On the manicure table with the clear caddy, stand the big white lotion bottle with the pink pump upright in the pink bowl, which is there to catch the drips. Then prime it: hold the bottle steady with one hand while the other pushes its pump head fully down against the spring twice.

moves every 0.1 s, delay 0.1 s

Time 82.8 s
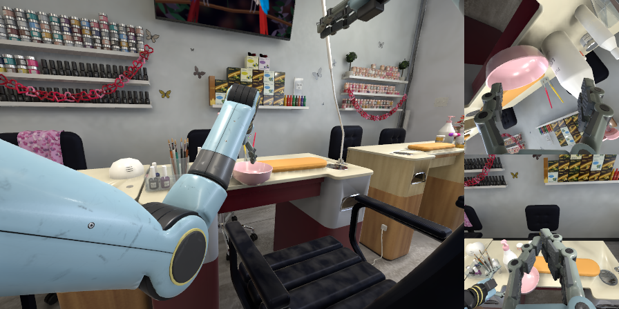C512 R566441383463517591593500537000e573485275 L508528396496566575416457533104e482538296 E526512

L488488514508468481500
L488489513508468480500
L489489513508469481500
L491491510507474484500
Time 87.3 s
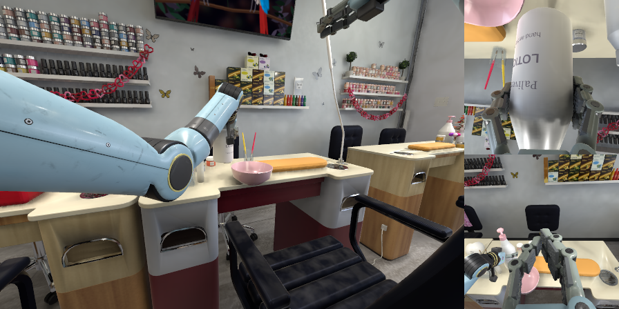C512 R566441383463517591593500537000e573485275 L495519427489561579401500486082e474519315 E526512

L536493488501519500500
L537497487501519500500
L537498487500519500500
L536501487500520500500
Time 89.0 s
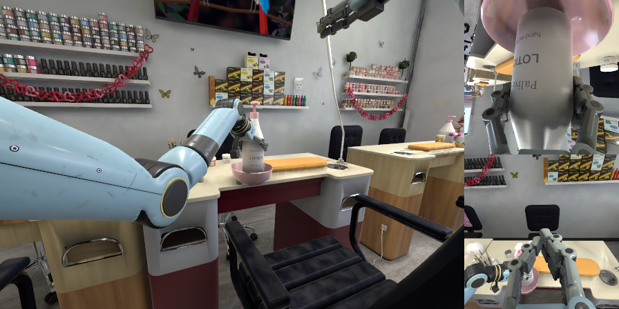C512 R566441383463517591593500537000e573485275 L525530417541560568414500552082e472527311 E526512

R499500500 L497513498
R497505506501499500500 L498508499
R494512513 L500505499
R490521521502498501500 L506501498
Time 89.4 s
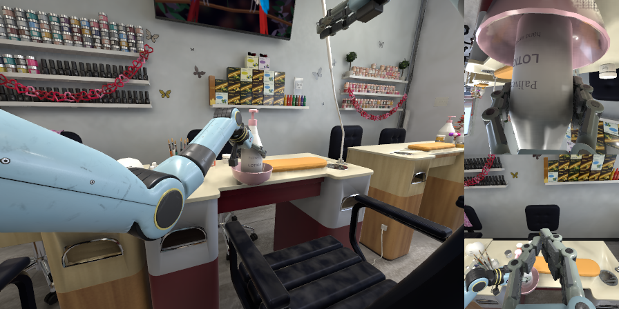C512 R566441384463517591593500538000e573485275 L524537417541560568414500552082e471531309 E526512

R487527525 L514499497
R487532527502499501500 L522498496
R489533526502500501500 L528498497
R490535523502501501500 L530498499
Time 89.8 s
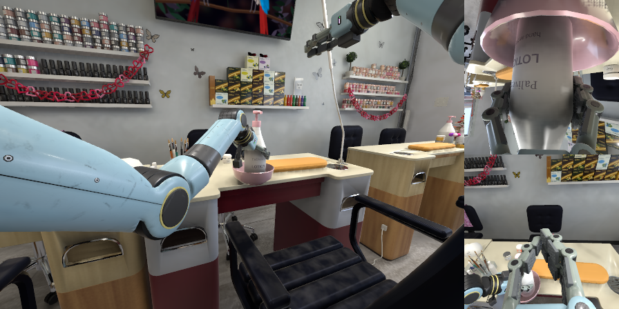C512 R562450393461515591592500540000e570485276 L528537416541560568414500552082e474529309 E526512

R490536521501502501500 L531498501
R490539519501503501500 L530498502
R491539517500503500500 L530498504
R492541515499504499500 L530498505
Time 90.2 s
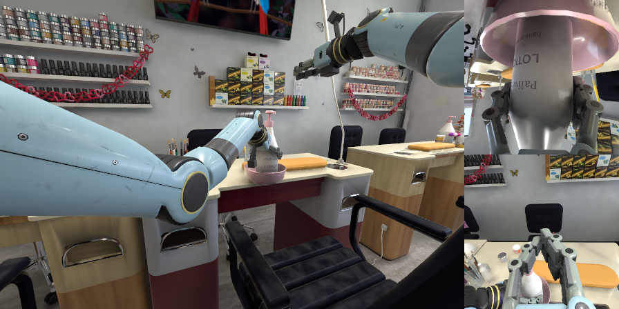C512 R557466403462512592592501538000e567484276 L541538417541560569414500552082e482523309 E526512

R493539513499504499500 L528498505
R495532509499504499500 L524498503
R497520504 L518498502
R499509501 L510498500
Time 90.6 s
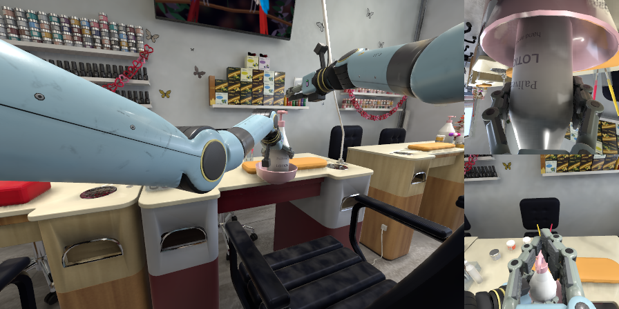C512 R554482409466514593594500534000e564483276 L552538419541560569414500551082e489513311 E526512

L504498499
R500498499
hold
hold
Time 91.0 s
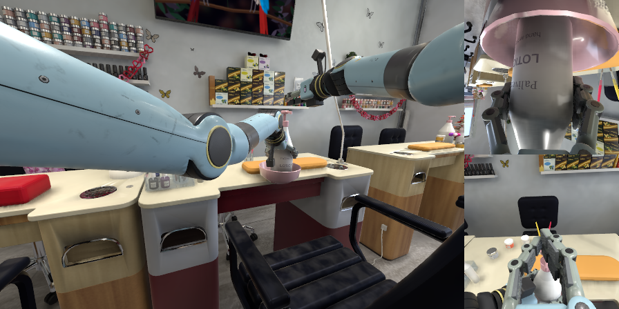C512 R554485409467514593594500533000e564483276 L555538420541560569414500552082e490509312 E526512

hold
hold
hold
R499498499
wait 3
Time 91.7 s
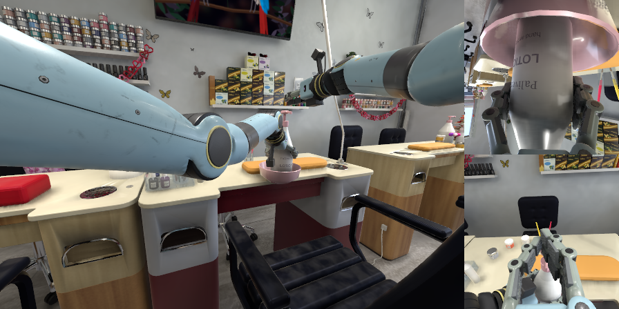C512 R554484409467514593594500533000e564483276 L555538420541560569414500552082e490509312 E526512

R500505499
R500511499
R500516499
R500515499
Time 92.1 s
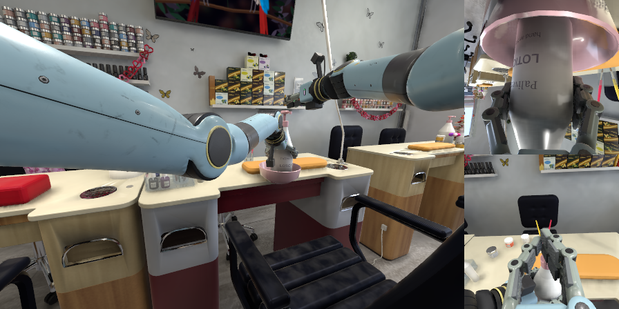C512 R554488409467514593594500533000e564484276 L555538420541560569414500552082e490509312 E526512

R500516499
R500515499
R500511499
R500507499
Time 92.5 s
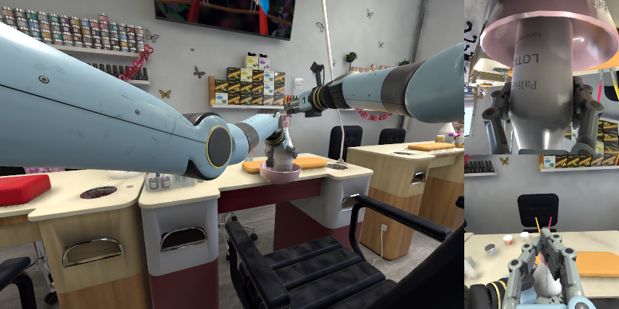C512 R554493409467513594594499533000e564486276 L555538420541560569414500552082e490509312 E526512

hold
hold
hold
hold
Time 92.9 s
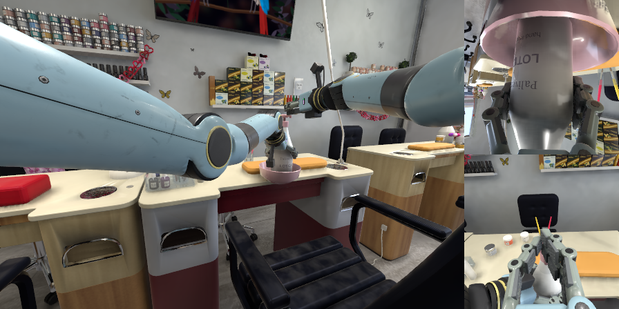C512 R554493409467513594594499533000e564488276 L555538420541560569414500552082e490509312 E526512

hold
hold
hold
hold
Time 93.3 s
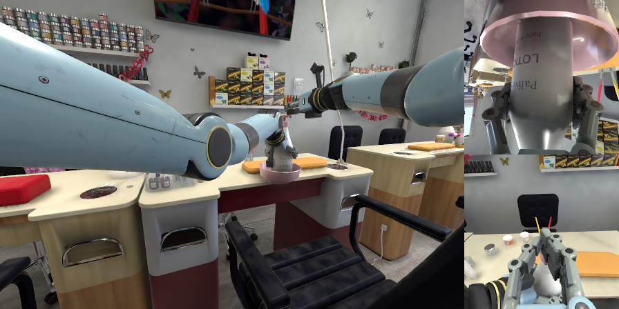C512 R554493409467513594594499533000e564488276 L555538420541560569414500552082e490509312 E526512

hold
hold
hold
hold
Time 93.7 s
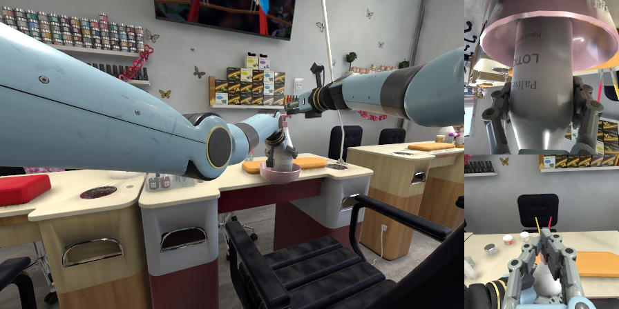C512 R554493409467513594594499533000e564488276 L555538420541560569414500552082e490509312 E526512

hold
hold
hold
hold
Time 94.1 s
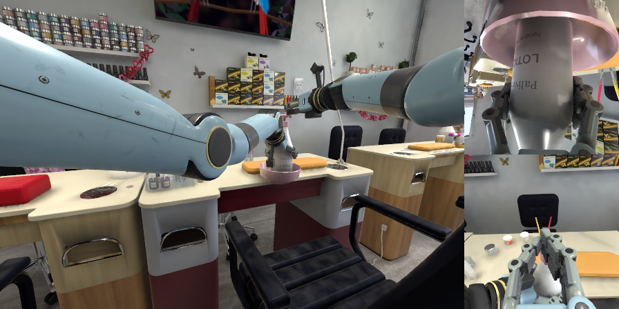C512 R554493409467513594594499533000e564488276 L555538420541560569414500552082e490509312 E526512

hold
hold
hold
R500506499
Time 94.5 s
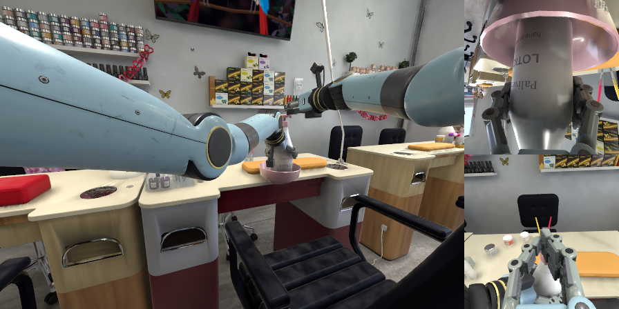C512 R554493409467513594594499533000e564488276 L555538420541560569414500552082e490509312 E526512

hold
R500499500
R500491500
R500485499
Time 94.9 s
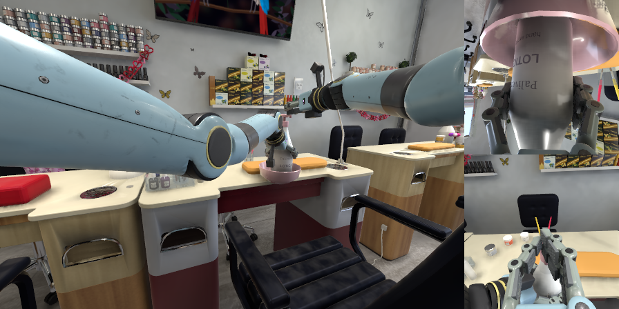C512 R554492409467513594594499533000e564488276 L555538420541560569414500552082e490509312 E526512

R500485499
hold
R499496499
R500508498
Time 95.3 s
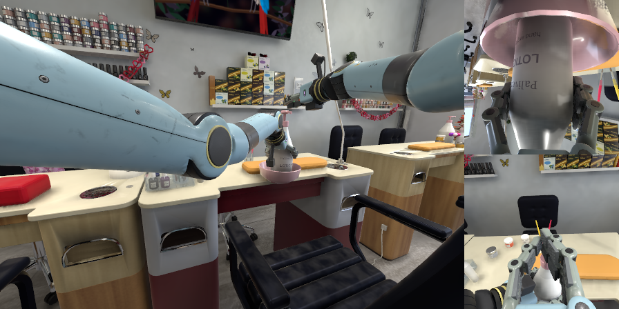C512 R554487409467514593594500533000e564484276 L555538420541560569414500552082e490509312 E526512

R500512499
R500516499
R500516499
R500514499
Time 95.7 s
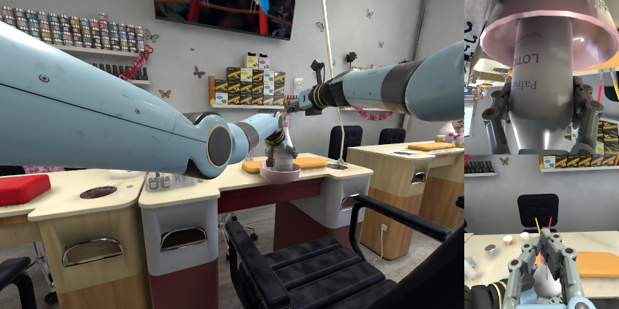C512 R554492409467513594594499533000e564486276 L555538420541560569414500552082e490509312 E526512

hold
hold
hold
hold
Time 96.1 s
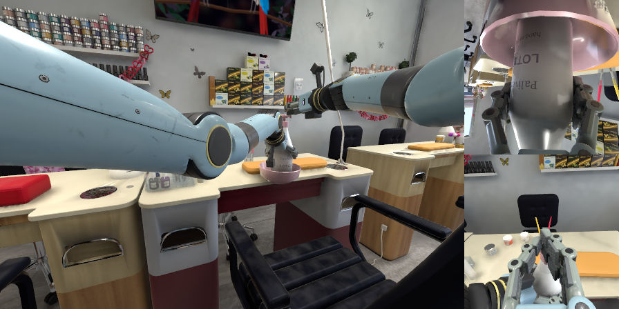C512 R554493409467513594594499533000e564488276 L555538420541560569414500552082e490509312 E526512

hold
hold
hold
hold
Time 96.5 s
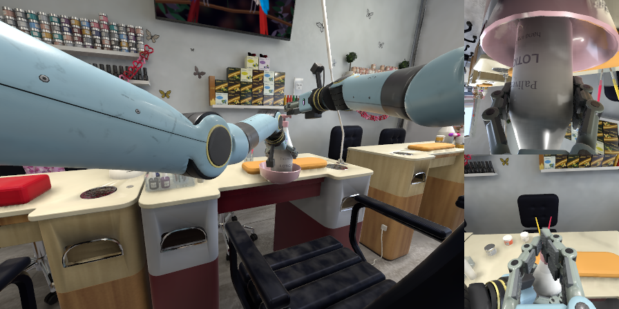C512 R554493409467513594594499533000e564488276 L555538420541560569414500552082e490509312 E526512

hold
hold
hold
hold
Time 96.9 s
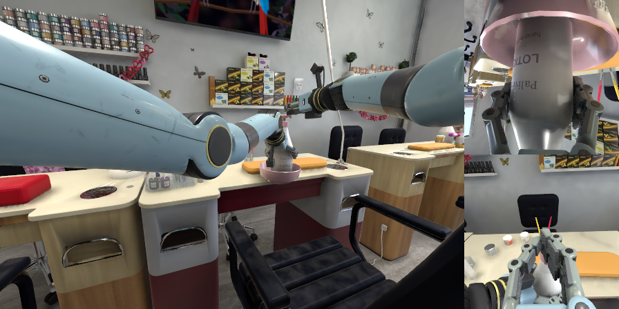C512 R554493409467513594594499533000e564488276 L555538420541560569414500552082e490509312 E526512

hold
hold
hold
hold
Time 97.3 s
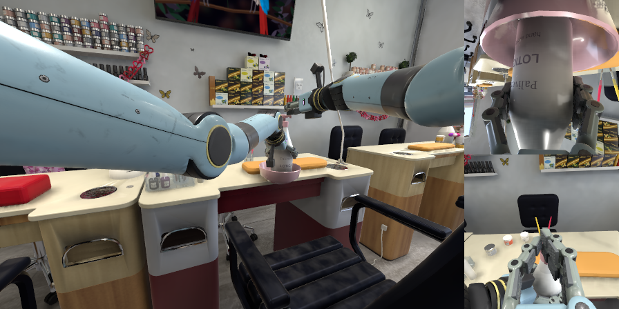C512 R554493409467513594594499533000e564487276 L555538420541560569414500552082e490509312 E526512

hold
hold
hold
hold
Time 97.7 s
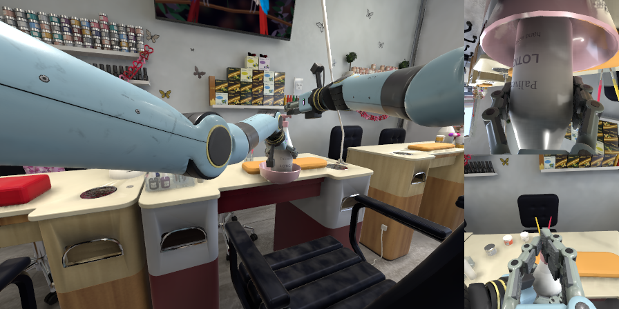C512 R554493409467513594594499533000e564487276 L555538420541560569414500551082e490509312 E526512

hold
R500499499
R500491499
R500484500
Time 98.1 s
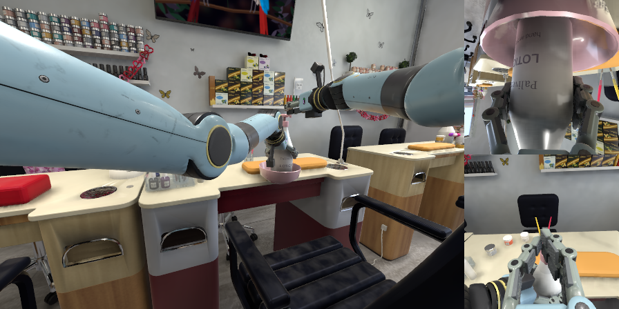C512 R554492409467513594594499533000e564488276 L555538420541560569414500552082e490509312 E526512

R500481499 L498498499
R501477497500500500500 L493498497
R502473495501499501500 L485498496
R504465493503498501500 L476498494
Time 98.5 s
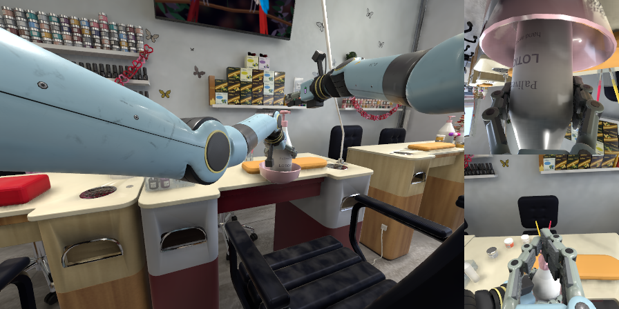C512 R554484409467514593594500533000e564486276 L553538419542560568414500552082e489511312 E526512

R506458490503497500500 L469498493
R507457487503497500500 L465498491
R508456485503497500500 L465498492
R509458483502497500500 L466498494
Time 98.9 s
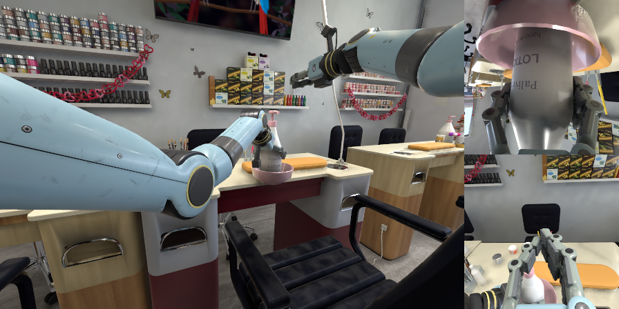C512 R557469405464510593593499537000e566485276 L541538416542560568414501552082e483522309 E526512

R509458481 L466498495
R509459479501499499500 L465498497
R509461479 L465498499
R508468481 L465498504
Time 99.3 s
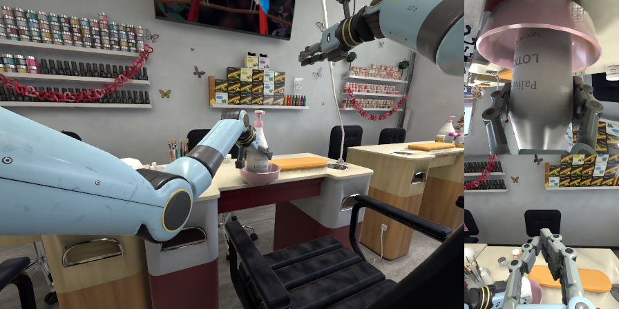C512 R561453398462509592592498538000e569484276 L528537415542560568414501552082e475530308 E526512

R505477486501499500500 L467498508
R503488492 L473498510
L480498509
L489498505
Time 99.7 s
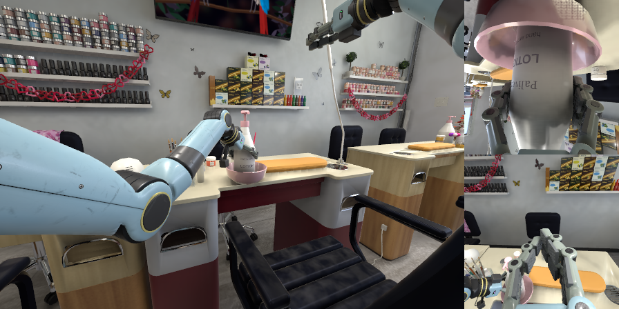C512 R563445393461509592592497539000e571483275 L516537418542560568414501552082e466532310 E526512

hold
hold
hold
hold
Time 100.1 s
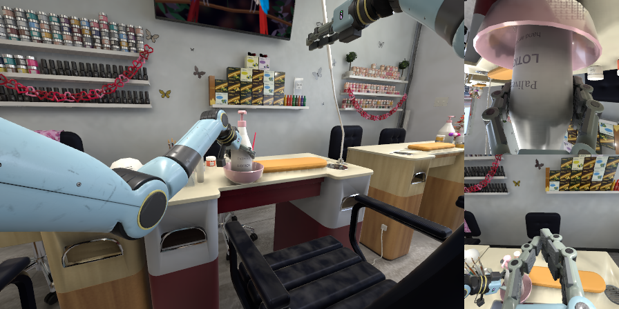C512 R563445393461508592592497539000e571483275 L514537419542560568414501551082e464531311 E526512

hold
hold
hold
hold
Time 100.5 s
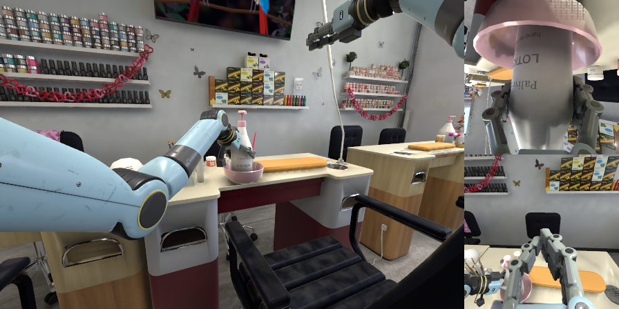C512 R563445393461508592592498539000e571483275 L514537419542560568414501551082e464531311 E526512

L503498502
L506499504501500500518
L506499504
hold
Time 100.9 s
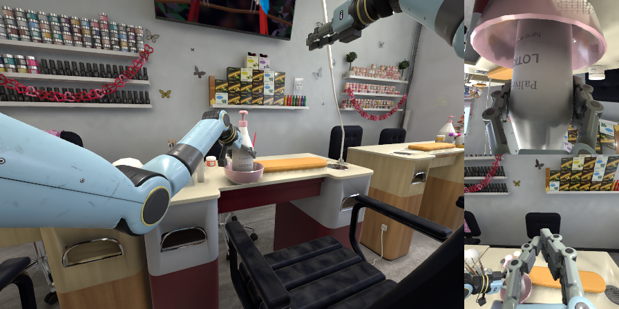C512 R563445393461508592592497539000e571483275 L516537421542560568414501552086e465530311 E526512

L500501499
R499499499 L499500498
L496495493
L491487486
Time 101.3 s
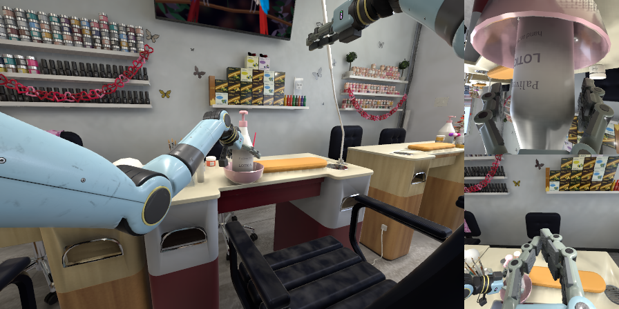C512 R563445393461508592592497539000e571483275 L516537420542560569414500552104e465530311 E526512

L486480477
L483476472500502502500
L484478473500509510500
L486483477501516519500
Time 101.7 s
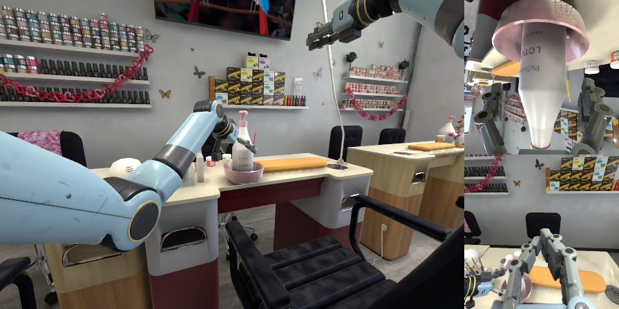C512 R563445393461508592592497539000e571483276 L511529411541560568415499553104e461535309 E526512

L489487479502522526500
L489491478503524528460
L490494477503525529460
L492498476502524529460
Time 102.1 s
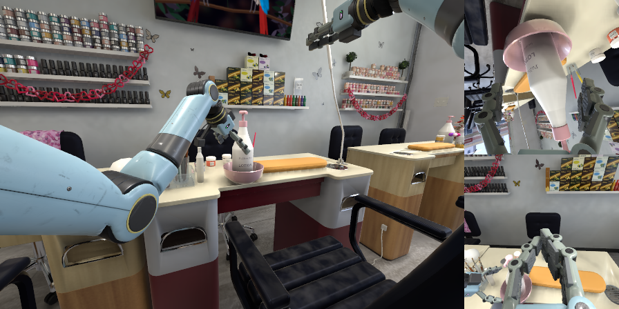C512 R563445393461508592592497539000e571483276 L506525403538571559439471574101e459533311 E526512

L497503476502524529460
L501508476502524528460
L505512478502525528460
L507513480502524528471
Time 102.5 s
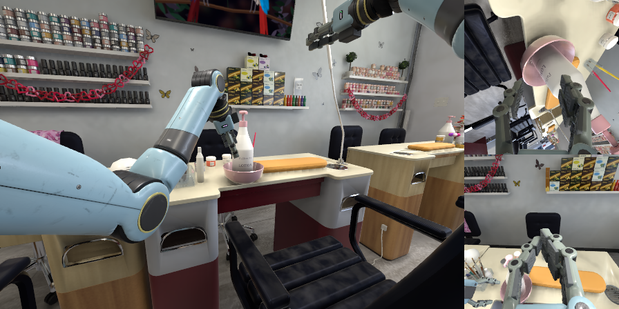C512 R563445393461508592592497539000e571483276 L505527394526582552482452586048e464532310 E526512

L507512484502520524500
L505509488502515519500
L503504493501509511500
L501501497
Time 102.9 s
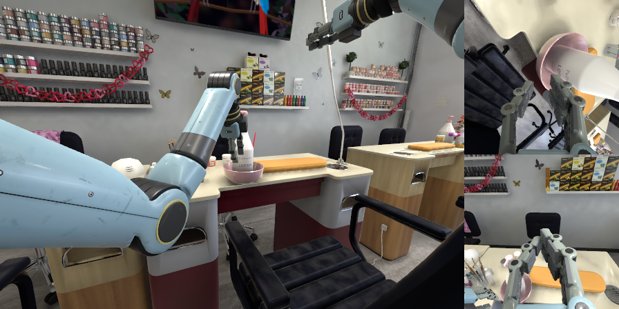C512 R563445393461508592592497539000e571483276 L507531388513586549519449584027e473534306 E526512

hold
hold
hold
L502509504
